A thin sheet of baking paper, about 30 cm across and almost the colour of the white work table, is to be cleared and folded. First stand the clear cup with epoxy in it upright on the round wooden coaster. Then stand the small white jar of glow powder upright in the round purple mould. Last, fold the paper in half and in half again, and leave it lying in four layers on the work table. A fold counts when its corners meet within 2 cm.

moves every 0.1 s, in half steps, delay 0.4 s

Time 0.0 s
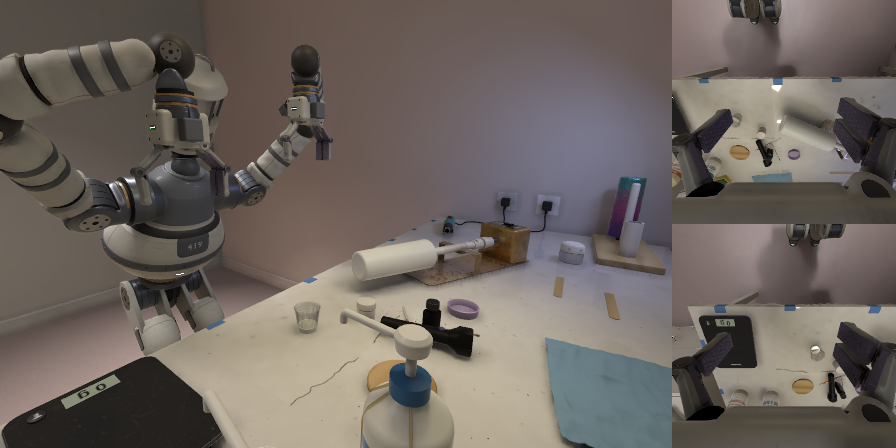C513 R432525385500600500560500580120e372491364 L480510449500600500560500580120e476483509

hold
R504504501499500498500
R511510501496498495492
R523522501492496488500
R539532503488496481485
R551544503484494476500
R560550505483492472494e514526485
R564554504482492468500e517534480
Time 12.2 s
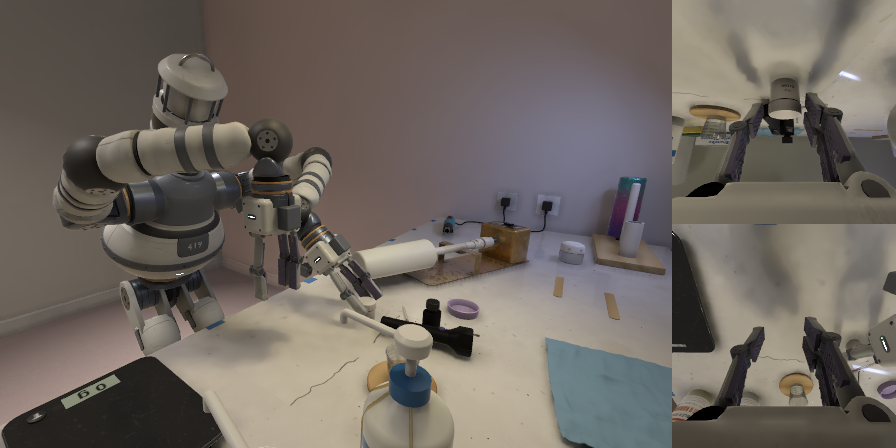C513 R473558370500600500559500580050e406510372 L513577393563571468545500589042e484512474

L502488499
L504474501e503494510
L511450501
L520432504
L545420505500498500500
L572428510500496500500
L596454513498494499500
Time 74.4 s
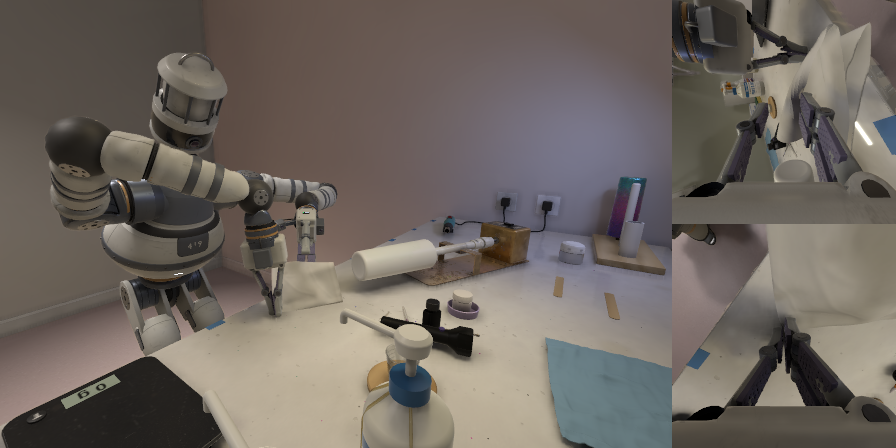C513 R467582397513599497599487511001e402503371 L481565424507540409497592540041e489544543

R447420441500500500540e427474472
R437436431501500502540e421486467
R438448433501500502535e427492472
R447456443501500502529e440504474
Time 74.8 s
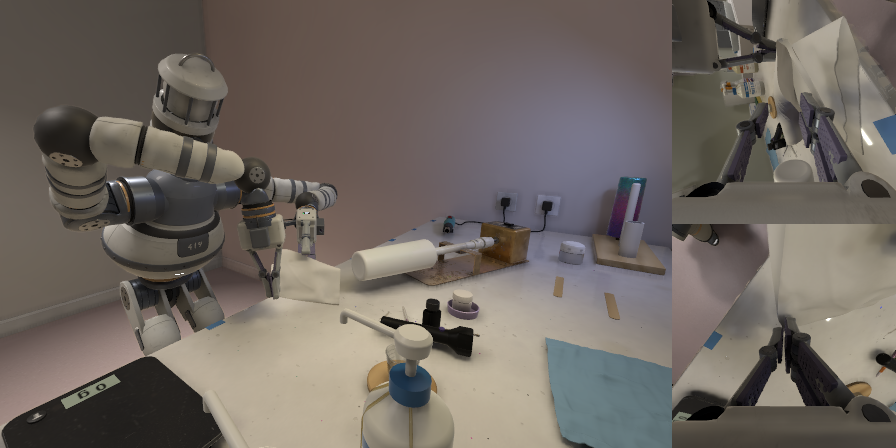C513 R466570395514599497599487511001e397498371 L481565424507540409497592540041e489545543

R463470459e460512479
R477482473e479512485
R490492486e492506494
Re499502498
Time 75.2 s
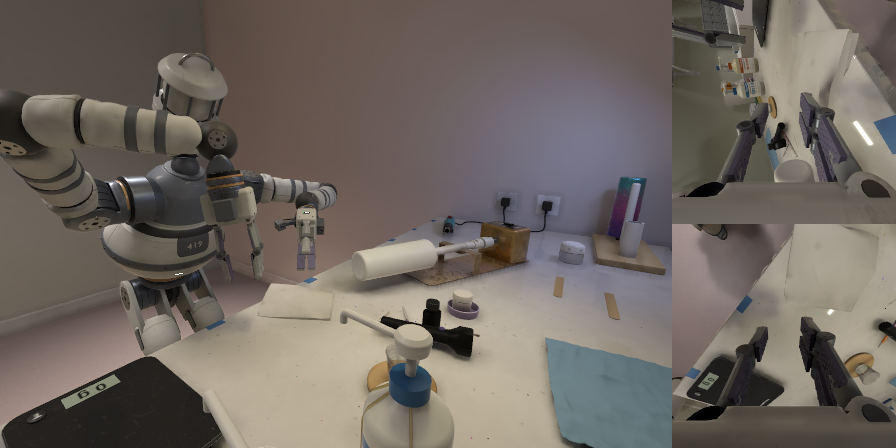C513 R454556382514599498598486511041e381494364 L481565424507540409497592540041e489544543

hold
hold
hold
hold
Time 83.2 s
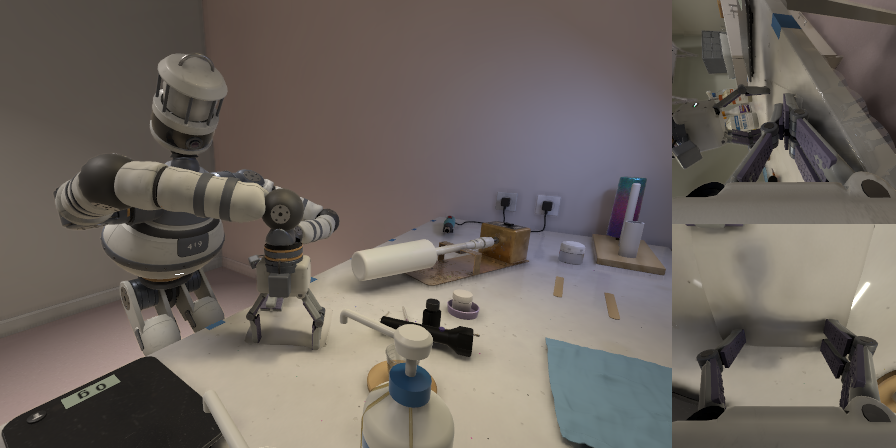C513 R477584372500600501600500495095e410517373 L465583401495539408502592539000e491565517

R465418488500500500503e459458483 L502490499
R470446490500500500503e468472485 L502488499
R486478496501500502503
hold
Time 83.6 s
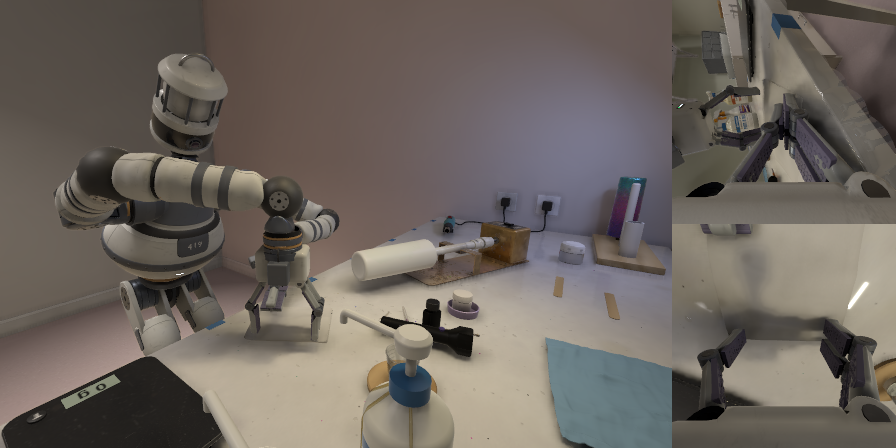C513 R476577372500600501600500495094e409513373 L465583401495539408502592539000e491565517

hold
hold
R493494498 L500488500
R484484494 L500476500
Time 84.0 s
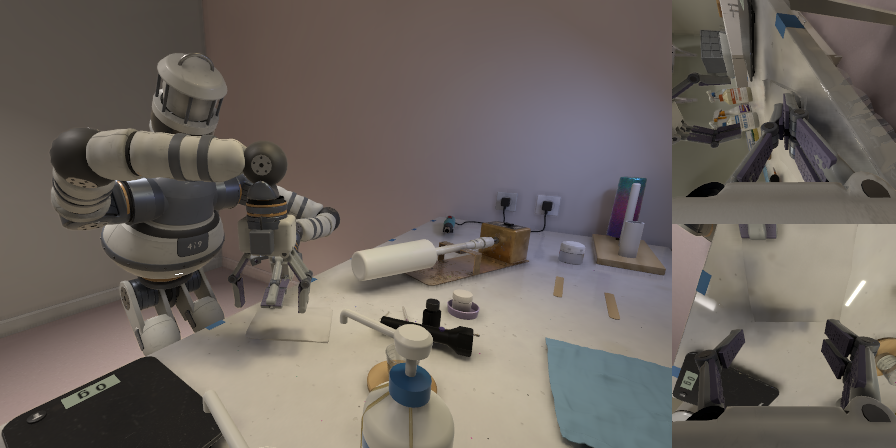C513 R471566370500600501600500495097e404507371 L465581401496540408502592540000e491563517

R467468489 L503454503
R454458487500500500503 L507438510500500500529
R449452484 L520424525
R449454484 L531422539500500500540
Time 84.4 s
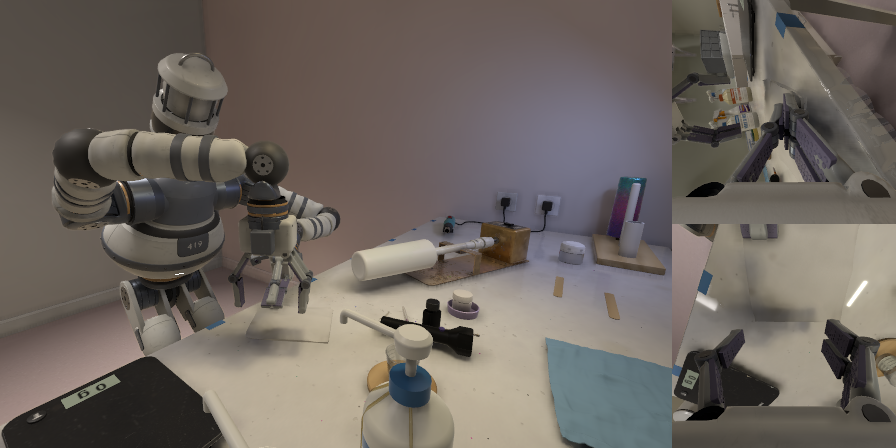C513 R471566370499600501600501495097e404507371 L465581401496540408502592540000e492563517

R461464487 L535426546500500500540
R474476491 L534434544500500500540
R489490497 L527452534500500500540
L519470521500500500530
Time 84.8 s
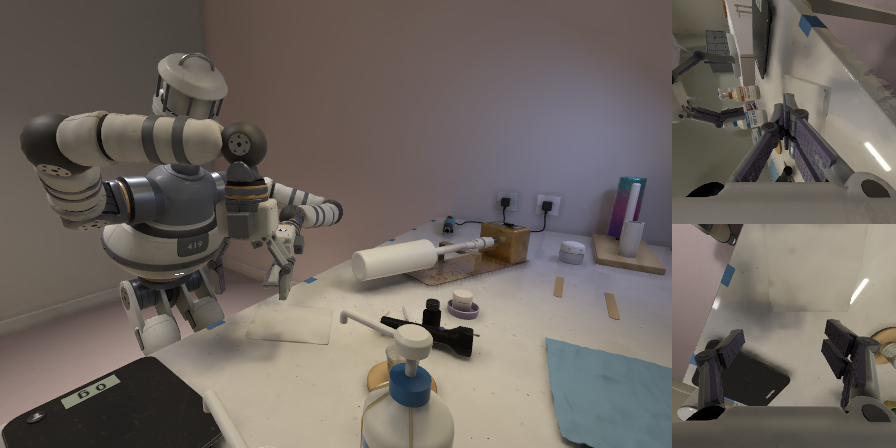C513 R463558367500600500600500495098e395502367 L467569404496540408502592540000e494555519

hold
L502496501
R500500500
hold
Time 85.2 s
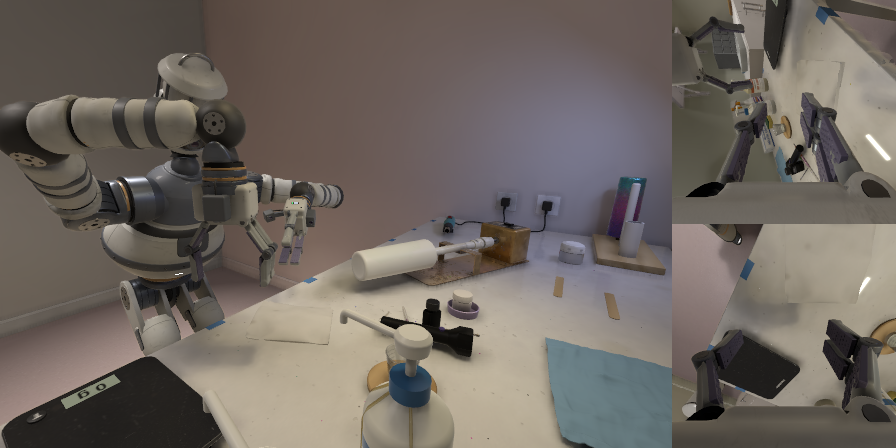C513 R457552365500600501600500495100e389499366 L473556413496540408502592540048e495543529

hold
hold
hold
hold
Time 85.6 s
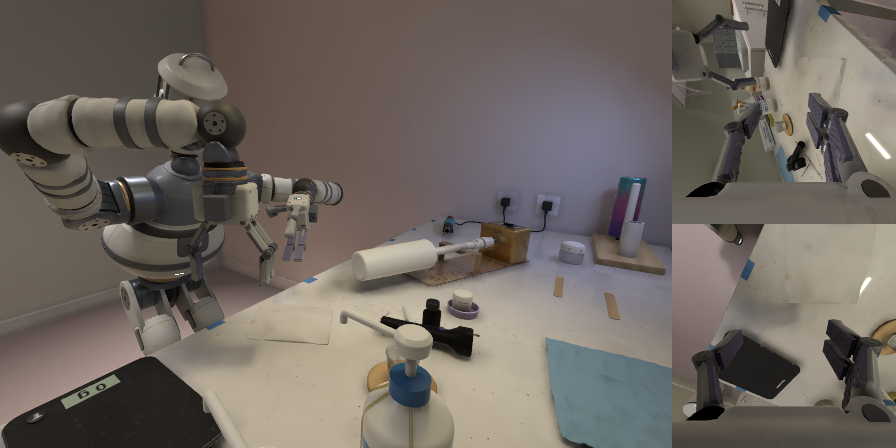C513 R457552365500600501600500495100e390499366 L474554414496540408502592540060e494542531

hold
hold
hold
hold
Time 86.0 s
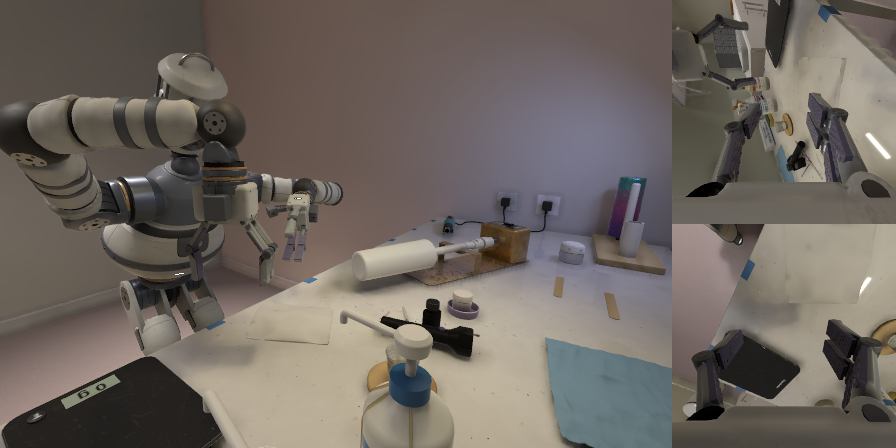C513 R457552365500600501600500495100e390499366 L474554414496540408502592540060e494542531

hold
hold
hold
hold
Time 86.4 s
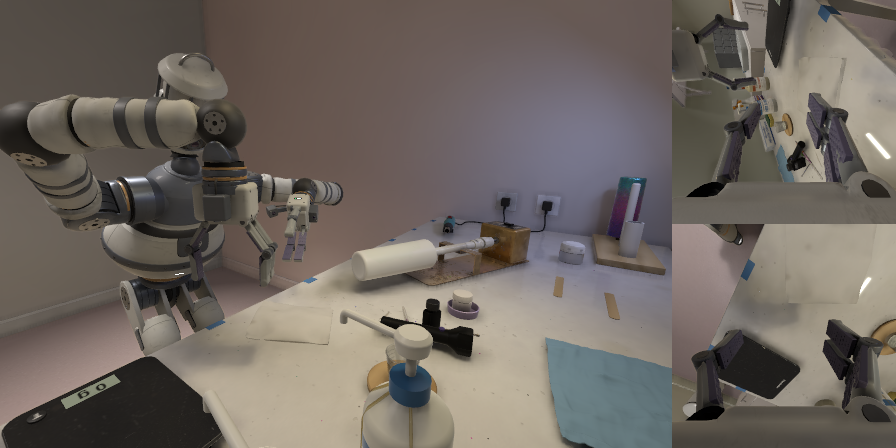C513 R457552365500600501600500495100e390499366 L474554414496540408502592540060e494542531

done
